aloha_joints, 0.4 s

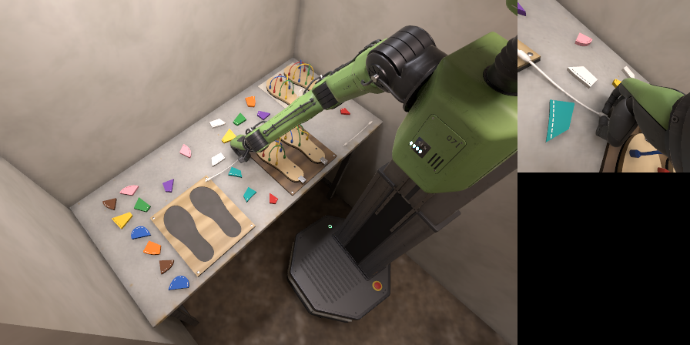R joints -16 33 69 -53 88, 258 -512 2, -7 8 -99, 18 -98 -9, 0, tips 18 35 106, 19 55 107, 6 44 64, -10 42 57. Torso joints 916. Base. Camera 588 102 1105, -28 -41 -87, -84 55 1
[-0.276, 0.584, 1.209, -0.923, 1.540, 0.00, 0.018, 0.035, 0.106, 0.019, 0.055, 0.107, 0.006, 0.044, 0.064, -0.010, 0.042, 0.057, 0.916, 0.000, 0.000, 0.000]

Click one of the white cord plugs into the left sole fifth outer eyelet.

[-0.295, 0.587, 1.210, -0.909, 1.551, 0.00, 0.018, 0.038, 0.104, 0.020, 0.052, 0.106, 0.006, 0.045, 0.064, -0.010, 0.042, 0.057, 0.916, 0.000, 0.000, 0.000]
